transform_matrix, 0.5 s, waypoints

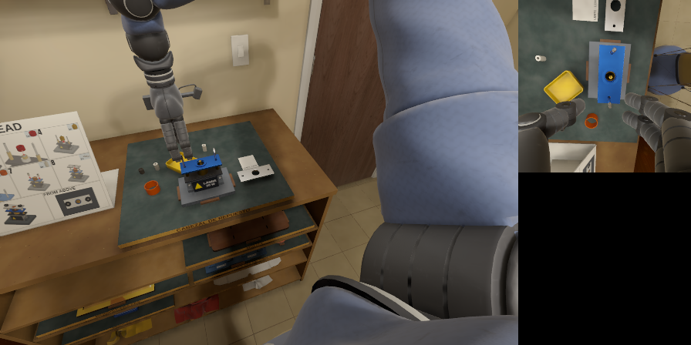R 660 -162 197, -1 0 -100, -96 27 1, 59, tips 0 -42 176, 15 40 178, -15 40 178. Base. Camera 121 -53 588, 58 -41 -70, -57 -82 0
matrix: -0.269 -0.963 -0.011 0.660 -0.963 0.269 0.003 -0.162 0.000 0.011 -1.000 0.197; gripper: 0.059; thumb: 0.000 -0.042 0.176; index: 0.015 0.040 0.178; middle: -0.015 0.040 0.178
base: 0.000 0.000 0.000

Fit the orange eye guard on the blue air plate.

matrix: -0.269 -0.963 -0.003 0.716 -0.963 0.269 -0.001 -0.070 0.002 0.003 -1.000 0.154; thumb: 0.000 -0.041 0.176; index: 0.015 0.039 0.178; middle: -0.015 0.039 0.178
base: 0.000 0.000 -0.001
